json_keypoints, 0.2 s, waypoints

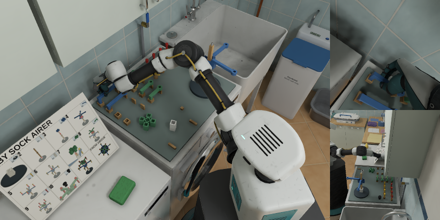R 539 -615 920, 0 1 -100, 69 -72 -1, 9, tips 15 35 124, 24 60 125, 7 60 125, -9 40 61, -21 39 55. Base. Camera 366 286 1901, -8 -61 -79, -99 14 0
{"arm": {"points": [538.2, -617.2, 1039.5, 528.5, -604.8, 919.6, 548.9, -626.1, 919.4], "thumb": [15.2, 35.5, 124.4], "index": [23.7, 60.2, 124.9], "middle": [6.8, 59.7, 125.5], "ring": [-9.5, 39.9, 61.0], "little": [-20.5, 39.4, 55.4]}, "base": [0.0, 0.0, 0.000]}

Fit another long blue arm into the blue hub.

{"arm": {"points": [529.0, -590.2, 1083.2, 517.6, -583.6, 963.6, 533.5, -595.8, 963.0], "thumb": [15.9, 48.8, 119.8], "index": [22.8, 55.1, 123.4], "middle": [6.2, 52.7, 122.5], "ring": [-9.4, 40.9, 57.1], "little": [-20.6, 39.5, 52.6]}, "base": [0.1, 0.0, 0.001]}
